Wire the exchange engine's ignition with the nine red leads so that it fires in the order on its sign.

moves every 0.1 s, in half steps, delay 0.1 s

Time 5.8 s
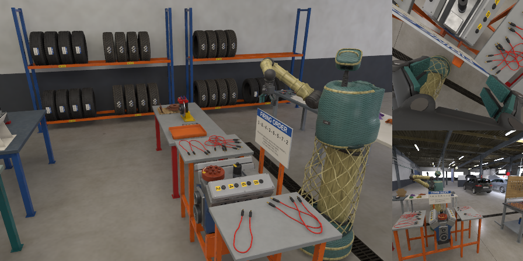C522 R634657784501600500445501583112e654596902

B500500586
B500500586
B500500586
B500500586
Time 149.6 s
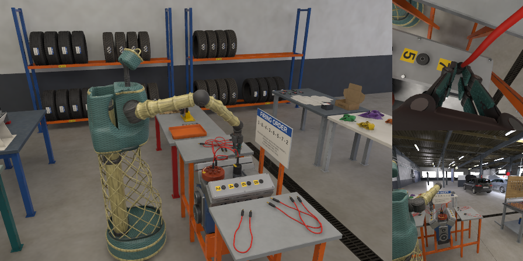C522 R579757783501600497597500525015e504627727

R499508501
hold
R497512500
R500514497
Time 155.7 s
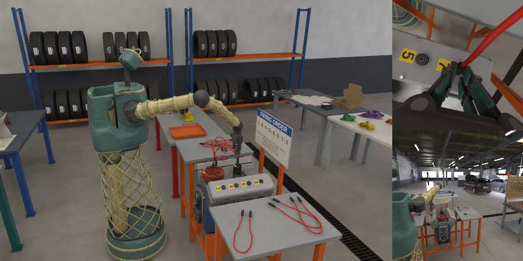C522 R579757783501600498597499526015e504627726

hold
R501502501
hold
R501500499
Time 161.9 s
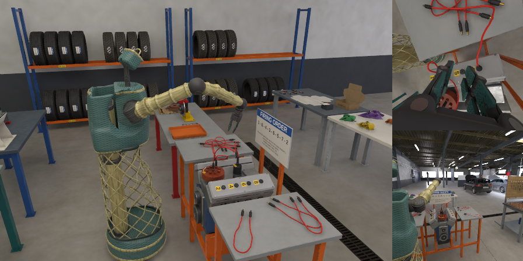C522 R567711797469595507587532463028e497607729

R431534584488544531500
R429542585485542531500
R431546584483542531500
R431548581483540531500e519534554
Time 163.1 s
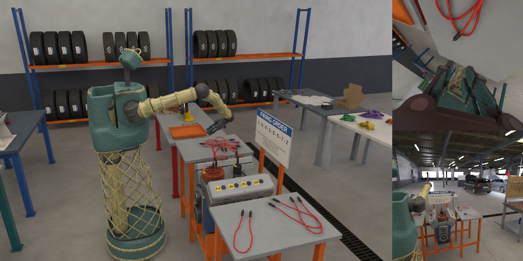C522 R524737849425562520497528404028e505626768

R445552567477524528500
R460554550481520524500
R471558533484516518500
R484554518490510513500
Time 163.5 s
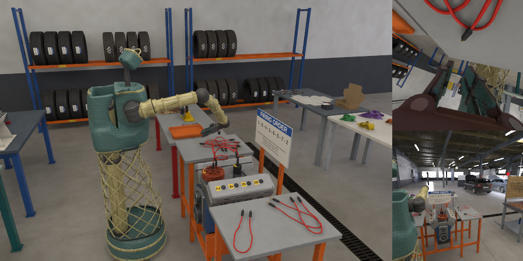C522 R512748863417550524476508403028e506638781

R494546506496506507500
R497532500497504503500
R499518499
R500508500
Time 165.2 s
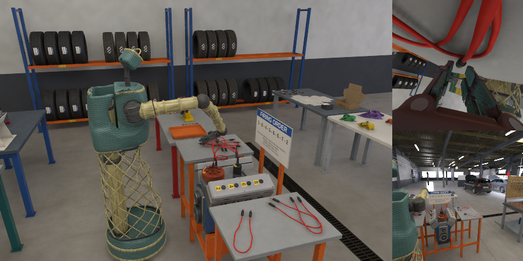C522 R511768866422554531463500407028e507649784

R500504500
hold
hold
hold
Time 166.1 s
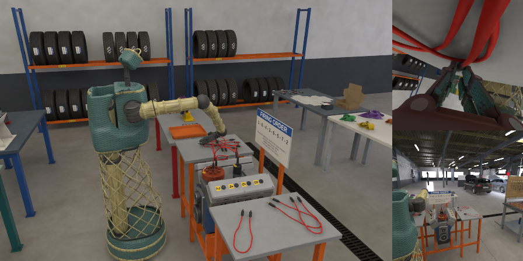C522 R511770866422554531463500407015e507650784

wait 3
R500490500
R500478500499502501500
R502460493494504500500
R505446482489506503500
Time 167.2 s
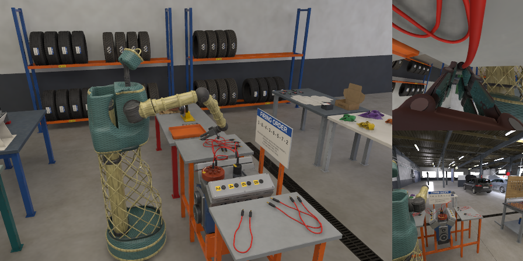C522 R513753859424557532454487412015e505632779

R524408418457528508500
R524410418457528508500
R524410418457528508500
R525408417457530508500
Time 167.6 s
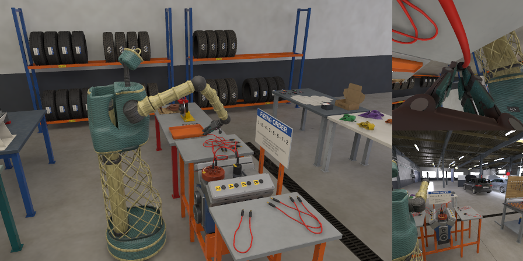C522 R517734843427562530439461431015e499609774

R525408417459532506500
R524408418460532505500
R524410418460532505500
R524414421462530506500
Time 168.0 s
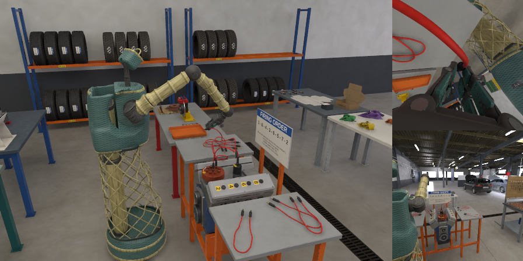C522 R523712823431567528428440466015e485586771

R525416420462532506500
R525424414462534506500e459450498
R527438404460534505500e468462495
R530454396462534506500e476476498
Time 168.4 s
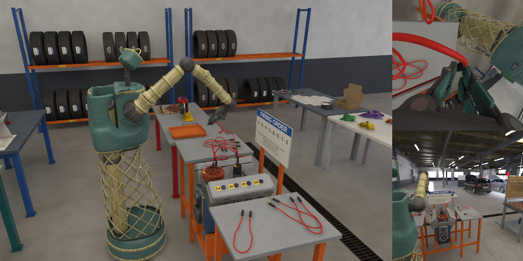C522 R528695805435571525427432502015e477574769

R534472389463536505500e487488501
R536484385463536502500e496496499
R536490382463536502500
R533490382465536504500
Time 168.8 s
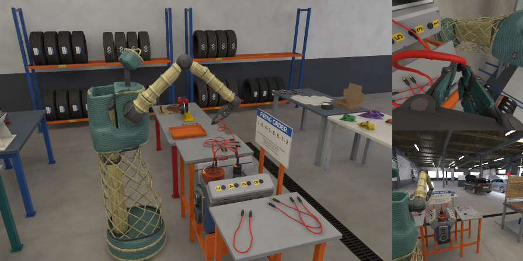C522 R535689780439576523435435540015e475573768

R533490385465536504500
R533492385465536504500
R536492385466538502500
R534490383467538501500
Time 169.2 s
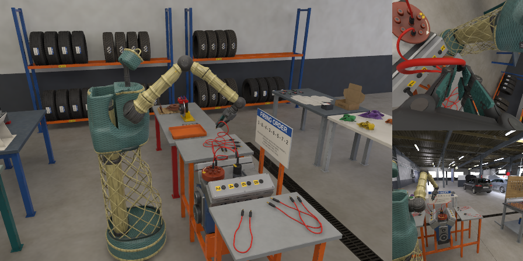C522 R541687758442579521450445567015e477575767

R534490380466538499500e523522481
R534492380466540499500
R534498383467540501500
R534508383467540501500
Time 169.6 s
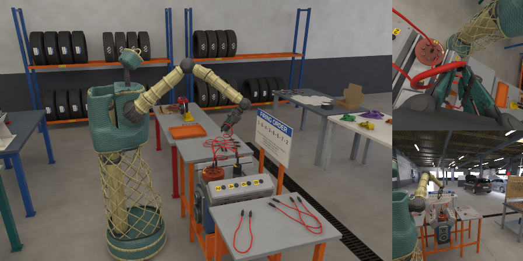C522 R548685733447583518474463589015e481579763

R531518389469540500500
R527530399472538500500
R517546414475532500500
R505560434479528498500
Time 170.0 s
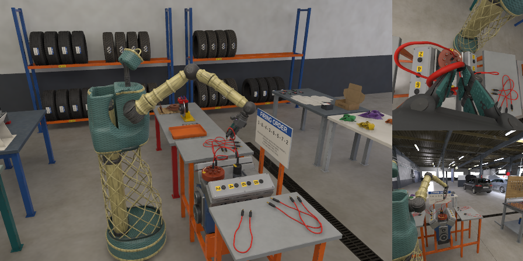C522 R555688709451586516503484599015e489589757

R488570464484520498500
R472578485490512498500
R462582501493508498500
R456584509494506500500
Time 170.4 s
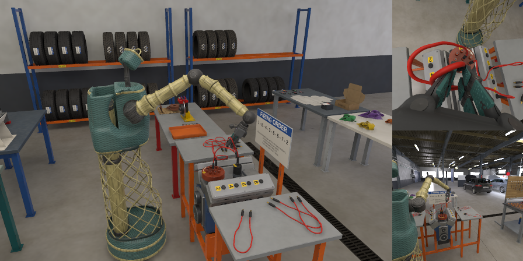C522 R553704700453587514518495598015e494597756

R456584512497504500500e508516511
R456586512497504500500e510520510
R457584511496504499500e511522511
R459578512496504499500
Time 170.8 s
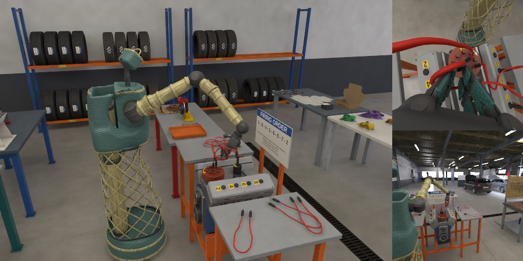C522 R544722702454588513522497597015e496601758

R463570514497504500500
R470558509497504500500
R477540505
R486524503
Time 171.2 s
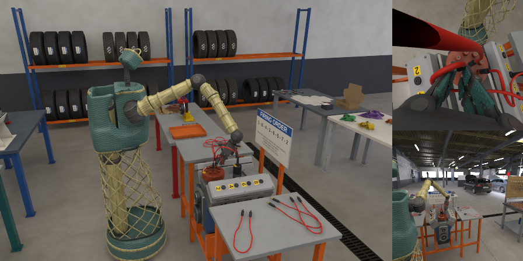C522 R536739704454588512526500597015e499607760

R494510503
R497502503
hold
hold
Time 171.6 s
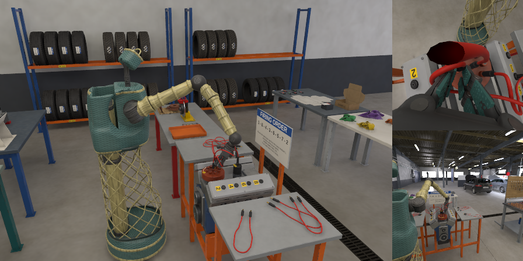C522 R534741704454588512526500597015e499608760

hold
hold
R500512503
R501524504
R501530504
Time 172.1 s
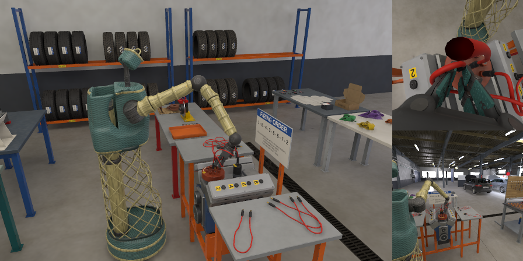C522 R535744705454588512526500597015e500610760

R500528503
R497518503
R496508501
R494504503
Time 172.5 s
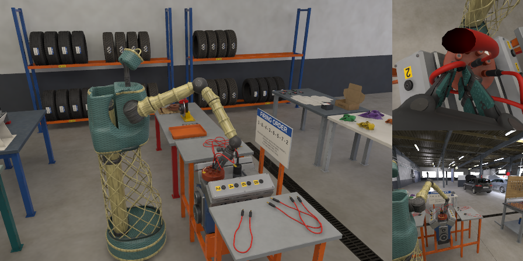C522 R535748705454588512526500597015e501612760

R493504501
R496504501
R496508501
R499512501
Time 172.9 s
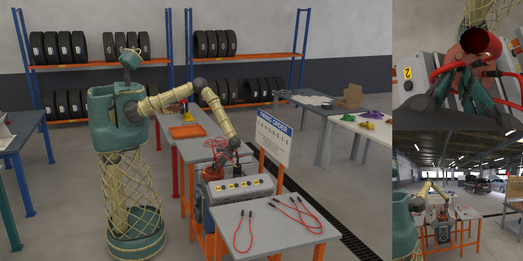C522 R534748705454588512525500597015e501612760

R499514501
hold
R499506501
hold
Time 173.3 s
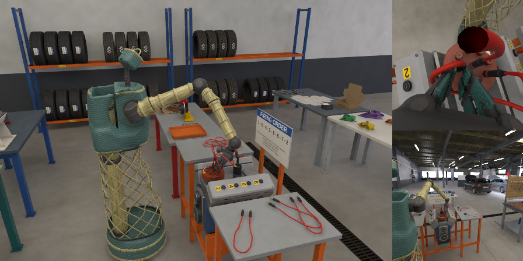C522 R534750705454588512525500597015e502614760

hold
hold
R499518501
R500530500
R500532500
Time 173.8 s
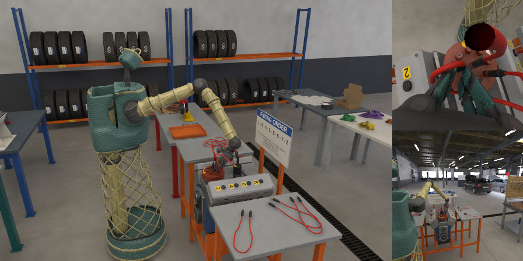C522 R534750705454588512525500597015e502614760

R499532501
R499536499501502496500
R497534497506502494500
R496534499502500493500
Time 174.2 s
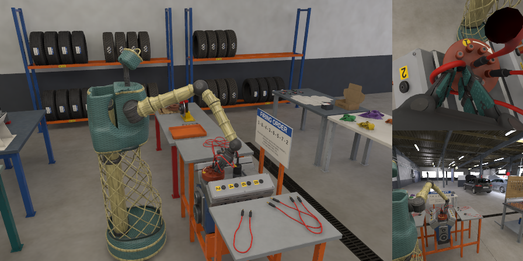C522 R535753705453587513526499597015e503617758

R496534501493500493500
R499534504490502496500
R500536506492502500500
R500536503497500503500
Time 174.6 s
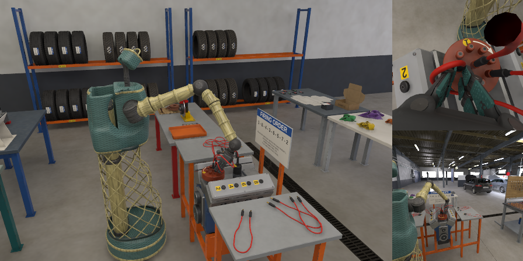C522 R534753705453588512526501597015e503617759

R500536500503500500500
R497534497507502493500
R497534497506502489500
R496532499499502487500
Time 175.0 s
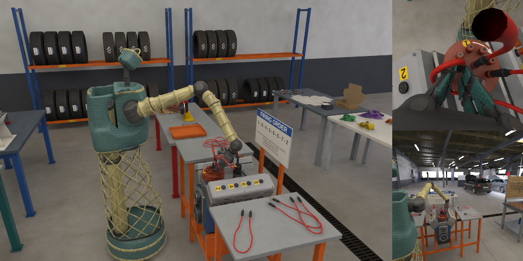C522 R534753705452586514526498597015e504618757

R497532503493500490500
R500532506492500494500
R501534504490502498500
R501534501496502499500
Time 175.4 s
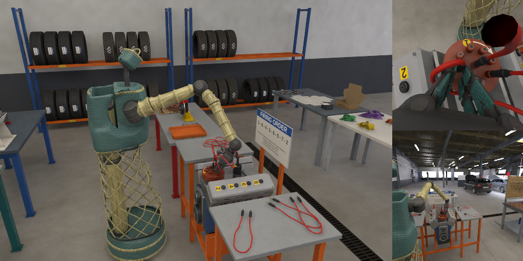C522 R534753705452587512525500597015e503618759

R500532500503502497500
R499520499
R497508500500500492500
R499498501
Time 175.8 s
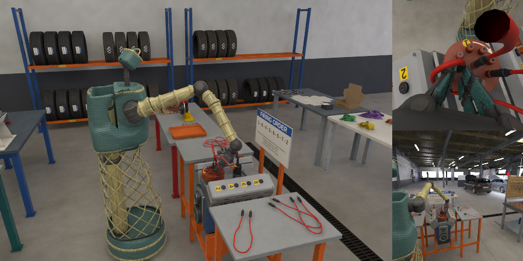C522 R534753705451586513526500597015e504618759

R500492503
R501492501
R501492501
hold
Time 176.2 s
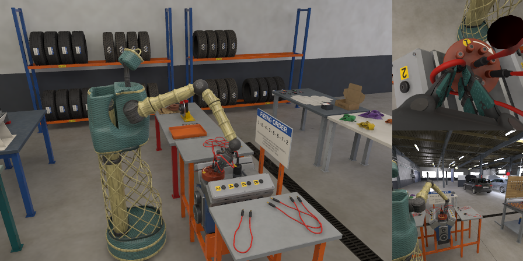C522 R534753705454588512525500597015e503616760

hold
hold
R501492501500502500513
hold
hold
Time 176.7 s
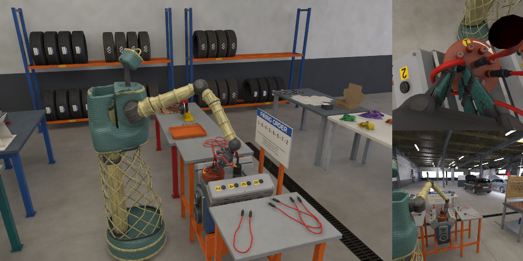C522 R535752705454588513526500596028e502615760

hold
hold
hold
hold
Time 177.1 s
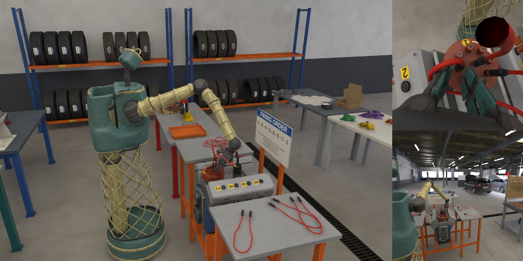C522 R535752705454588513526500596028e502615760

hold
R503488500
R511476497
R523458495
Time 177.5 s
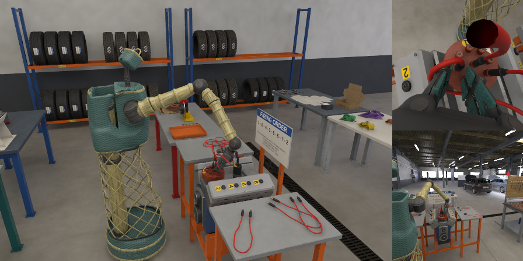C522 R535750705454588513526500596028e502615760

R531440492
R543418489
R550402488
R551396487
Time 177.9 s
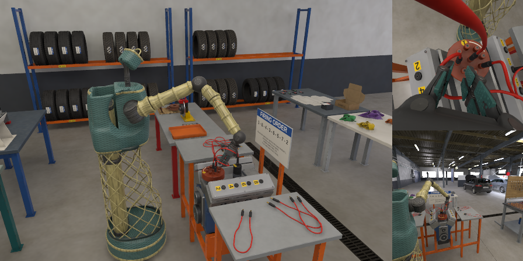C522 R544733703454588513526499596028e500608759

R553396485
R551398489500496500500
R547400494501490499500
R535408508507482499500
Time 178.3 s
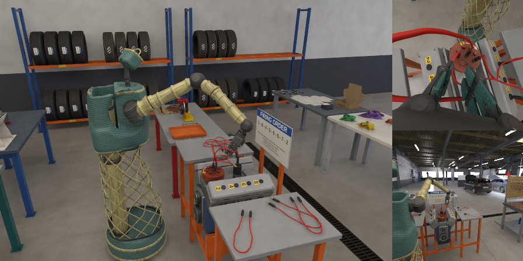C522 R555711700454588512523499597028e497602757

R519420523510476499500e480462494
R506428538516466499500
R498434547518456499500
R495440552520454497500
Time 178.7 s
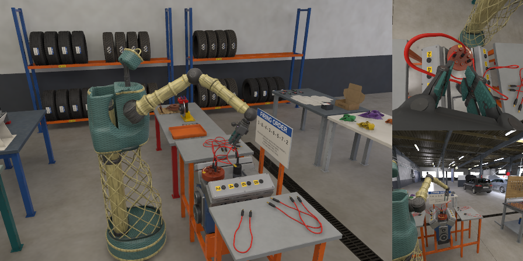C522 R557696707453588510499488599028e491592758

R495444555520454497500
R493454559523452498500
R491466565524452499500
R490482568521454499500
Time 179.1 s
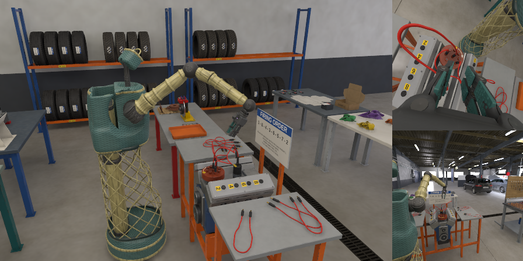C522 R556686718452588507468475591028e486585760

R492492572521456499500
R492498578523454500500
R490500579523454500500
R492500580523454500500
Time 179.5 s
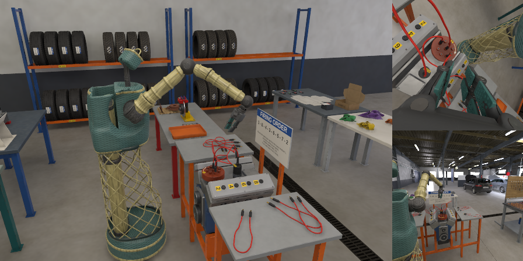C522 R554685736451587504436461566028e481578764

R490502579523454500500e486486505
R490502579523454500500e487486501
R490500579523454500500
R490500579523454503500
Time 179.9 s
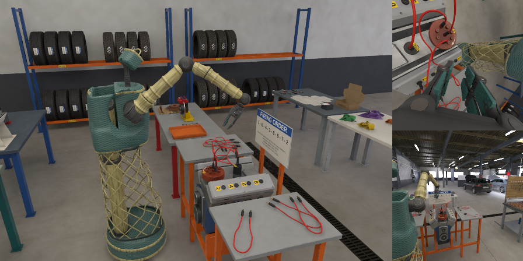C522 R553685751450587501420453538028e478576765

R490502579523456503500
R490502579524456502500
R490502579524454502500
R490502579524454505500
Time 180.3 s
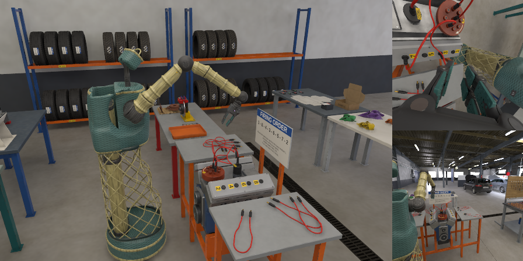C522 R551685770449586498414449495028e477575768

R490502579524456505500
R492502578524456505500e504504496
R490502579525454503500
R490502579525456503500
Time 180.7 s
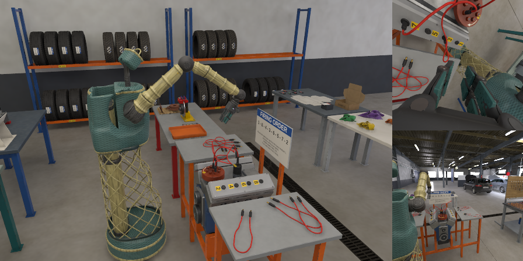C522 R549686785447585495422450463028e477575769

R490502579524456505500
R490502579523456506500
R490502579525456506500
R490500579525456506500
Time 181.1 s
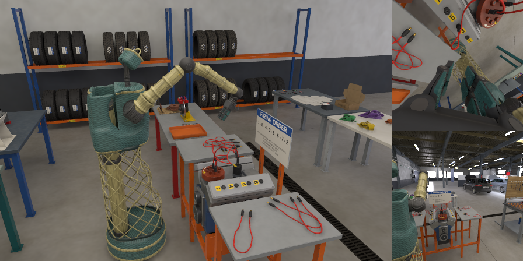C522 R547686804446584492445458427028e480579772

R490500579525456506500
R489502580525456506500
R490500582525454506500e518528513
R490500579524456507500
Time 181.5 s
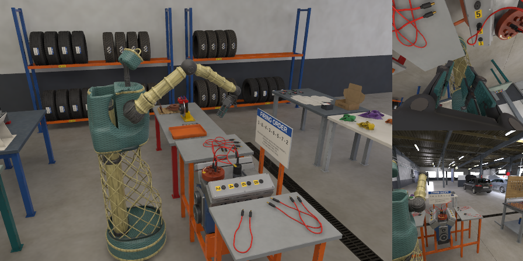C522 R545686821446583489476472407028e483584775

R490500576525458509500
R490502576525458509500
R489502578525458509500
R492502566521464507500
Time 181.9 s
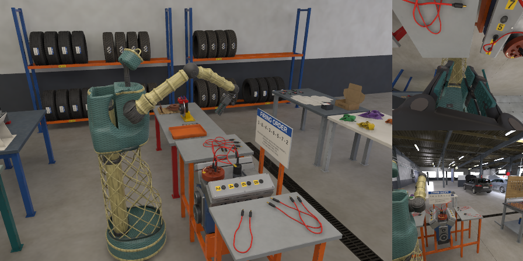C522 R543686837445582487508490401028e487591781

R494502551517470506500
R494502534511480503500
R497500520507490502500
R497500508504496501500
